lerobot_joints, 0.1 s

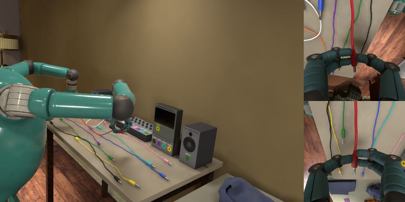R joints 82 55 -62 102 86 -102 58, 456 -189 135, 1 -12 -99, 100 9 0, 6, tips 0 -11 128, 12 11 129, -12 12 130. L joints 79 79 -67 116 92 -94 69, 391 312 132, -4 15 -99, -97 -24 0, 6, tips 0 11 129, 12 -12 130, -12 -12 131. Torso joints 486. Base. Camera -163 -1082 554, 66 72 -22, 75 -65 9
{"right_j1.pos": 82.0, "right_j2.pos": 54.8, "right_j3.pos": -61.9, "right_j4.pos": 102.0, "right_j5.pos": 85.9, "right_j6.pos": -101.5, "right_j7.pos": 58.5, "right_grip.pos": 4, "right_thumb_x.pos": 0.0, "right_thumb_y.pos": -11.3, "right_thumb_z.pos": 127.9, "right_index_x.pos": 11.5, "right_index_y.pos": 11.0, "right_index_z.pos": 129.5, "right_middle_x.pos": -11.5, "right_middle_y.pos": 11.8, "right_middle_z.pos": 129.9, "left_j1.pos": 78.8, "left_j2.pos": 79.2, "left_j3.pos": -66.5, "left_j4.pos": 116.4, "left_j5.pos": 92.4, "left_j6.pos": -94.3, "left_j7.pos": 69.0, "left_grip.pos": 5, "left_thumb_x.pos": 0.0, "left_thumb_y.pos": 11.3, "left_thumb_z.pos": 128.5, "left_index_x.pos": 11.5, "left_index_y.pos": -11.8, "left_index_z.pos": 129.7, "left_middle_x.pos": -11.5, "left_middle_y.pos": -12.2, "left_middle_z.pos": 130.7, "t1.pos": 485.5, "forward.pos": 0.0, "left.pos": 0.0, "turn_left.pos": 0.0}

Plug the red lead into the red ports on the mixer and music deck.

{"right_j1.pos": 83.1, "right_j2.pos": 54.9, "right_j3.pos": -61.5, "right_j4.pos": 101.5, "right_j5.pos": 87.0, "right_j6.pos": -102.4, "right_j7.pos": 58.3, "right_grip.pos": 0, "right_thumb_x.pos": 0.0, "right_thumb_y.pos": 2.9, "right_thumb_z.pos": 118.2, "right_index_x.pos": 11.5, "right_index_y.pos": -0.8, "right_index_z.pos": 122.5, "right_middle_x.pos": -11.5, "right_middle_y.pos": -1.3, "right_middle_z.pos": 122.0, "left_j1.pos": 79.9, "left_j2.pos": 79.3, "left_j3.pos": -66.0, "left_j4.pos": 116.0, "left_j5.pos": 93.7, "left_j6.pos": -95.6, "left_j7.pos": 68.7, "left_grip.pos": 0, "left_thumb_x.pos": 0.0, "left_thumb_y.pos": 0.9, "left_thumb_z.pos": 121.7, "left_index_x.pos": 11.5, "left_index_y.pos": -2.2, "left_index_z.pos": 125.2, "left_middle_x.pos": -11.5, "left_middle_y.pos": -0.7, "left_middle_z.pos": 124.5, "t1.pos": 485.5, "forward.pos": 0.1, "left.pos": 0.3, "turn_left.pos": 0.0}
